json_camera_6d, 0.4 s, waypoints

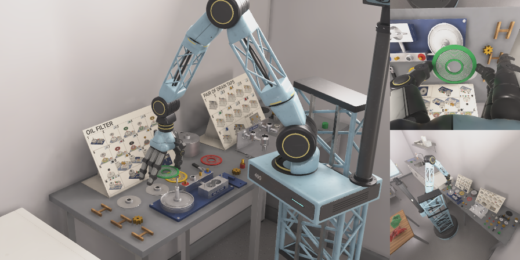R -115 158 2165, -2 91 41, -72 27 -64, 97, tips 0 -63 176, 30 106 172, 0 57 178, -30 95 176. Base. Camera 1209, 1 -91 -41
{"arm": {"position": [-0.115, 0.158, 2.165], "rotation": [0.696, 0.309, -0.649, -0.718, 0.271, -0.641], "gripper": 0.097, "thumb": [0.000, -0.063, 0.176], "index": [0.030, 0.106, 0.172], "middle": [0.000, 0.057, 0.178], "ring": [-0.030, 0.095, 0.176]}, "base": [0.000, 0.000, 0.000]}

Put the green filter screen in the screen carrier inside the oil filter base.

{"arm": {"position": [-0.072, 0.162, 2.173], "rotation": [0.679, 0.306, -0.667, -0.734, 0.269, -0.624], "gripper": 0.082, "thumb": [0.000, -0.052, 0.176], "index": [0.030, 0.108, 0.171], "middle": [0.000, 0.040, 0.177], "ring": [-0.030, 0.096, 0.176]}, "base": [0.000, 0.000, 0.000]}
